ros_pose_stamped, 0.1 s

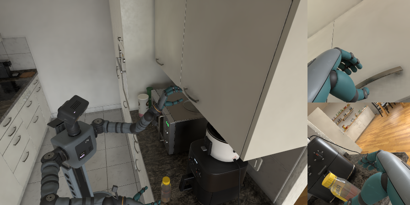R 638 -37 134, 35 93 -14, 94 -35 0, 90, tips 15 -6 125, 21 99 126, 4 99 125, -12 100 122, -28 100 105. L 617 321 546, 79 59 16, 13 10 -99, 45, tips 15 -17 124, 21 -77 126, 4 -77 125, -12 -77 122, -27 -80 109. Camera 929 -511 1025, -43 74 -51, 87 50 -1
right_pose: {position: {x: 0.6383, y: -0.0371, z: 0.1344}, orientation: {x: -0.620, y: -0.432, z: -0.539, w: 0.373}}
right_gripper: {position: 0.0897}
right_thumb: {thumb_x: 0.0150, thumb_y: -0.0056, thumb_z: 0.1245}
right_index: {index_x: 0.0210, index_y: 0.0992, index_z: 0.1257}
right_middle: {middle_x: 0.0040, middle_y: 0.0991, middle_z: 0.1253}
right_ring: {ring_x: -0.0125, ring_y: 0.0997, ring_z: 0.1217}
right_little: {little_x: -0.0282, little_y: 0.1000, little_z: 0.1046}
left_pose: {position: {x: 0.6172, y: 0.3211, z: 0.5464}, orientation: {x: -0.578, y: 0.291, z: -0.342, w: 0.681}}
left_gripper: {position: 0.0445}
left_thumb: {thumb_x: 0.0146, thumb_y: -0.0173, thumb_z: 0.1244}
left_index: {index_x: 0.0210, index_y: -0.0766, index_z: 0.1258}
left_middle: {middle_x: 0.0041, middle_y: -0.0770, middle_z: 0.1254}
left_ring: {ring_x: -0.0124, ring_y: -0.0772, ring_z: 0.1217}
left_little: {little_x: -0.0273, little_y: -0.0796, little_z: 0.1094}

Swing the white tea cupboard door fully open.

right_pose: {position: {x: 0.6385, y: -0.0369, z: 0.1239}, orientation: {x: -0.620, y: -0.432, z: -0.538, w: 0.373}}
right_gripper: {position: 0.0894}
right_thumb: {thumb_x: 0.0151, thumb_y: -0.0051, thumb_z: 0.1243}
right_middle: {middle_x: 0.0040, middle_y: 0.0984, middle_z: 0.1253}
right_ring: {ring_x: -0.0125, ring_y: 0.0995, ring_z: 0.1217}
left_pose: {position: {x: 0.6171, y: 0.3212, z: 0.5459}, orientation: {x: -0.578, y: 0.290, z: -0.342, w: 0.681}}
left_gripper: {position: 0.0446}
left_thumb: {thumb_x: 0.0147, thumb_y: -0.0170, thumb_z: 0.1244}
left_index: {index_x: 0.0210, index_y: -0.0767, index_z: 0.1258}
left_middle: {middle_x: 0.0041, middle_y: -0.0772, middle_z: 0.1255}
left_ring: {ring_x: -0.0125, ring_y: -0.0771, ring_z: 0.1216}
left_little: {little_x: -0.0272, little_y: -0.0795, little_z: 0.1094}
